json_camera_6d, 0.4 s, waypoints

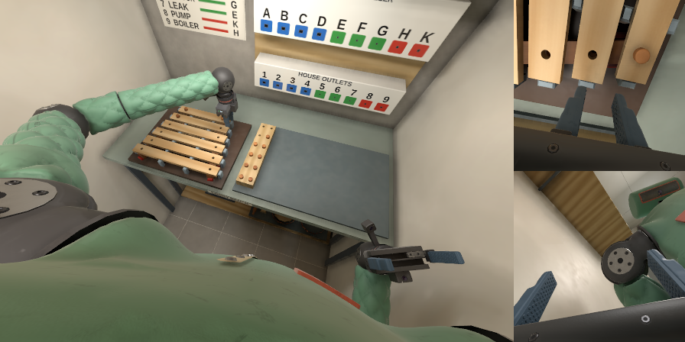R 303 167 380, -11 -37 -92, -99 13 6, 110. L -126 -227 934, 0 52 85, 32 -81 49, 32. Base. Camera 1631, 0 -52 -85
{"right": {"position": [0.303, 0.167, 0.380], "rotation": [-0.102, -0.920, 0.377, -0.989, 0.134, 0.059], "gripper": 0.110}, "left": {"position": [-0.126, -0.227, 0.934], "rotation": [-0.947, -0.273, 0.168, 0.321, -0.808, 0.494], "gripper": 0.032}, "base": [0.000, 0.000, 0.000]}

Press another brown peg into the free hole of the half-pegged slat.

{"right": {"position": [0.303, 0.167, 0.380], "rotation": [-0.102, -0.920, 0.378, -0.989, 0.135, 0.061], "gripper": 0.110}, "left": {"position": [0.037, -0.185, 0.920], "rotation": [-0.947, -0.273, 0.170, 0.321, -0.808, 0.494], "gripper": 0.032}, "base": [0.000, 0.000, 0.000]}
